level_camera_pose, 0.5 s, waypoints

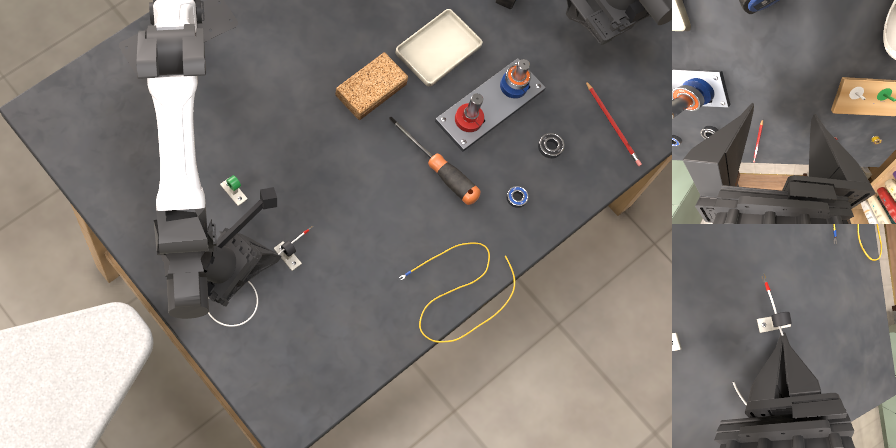R 21 1655 562, 61 79 2, 56 -41 -72, 0. L 536 1588 998, -1 100 0, 86 0 51, 75. Camera 1693, 7 93 35, 100 -7 0
R505914390561579502556459428000 L634897500499600500586500551075

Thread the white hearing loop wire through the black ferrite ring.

R506914391561579503557459429000
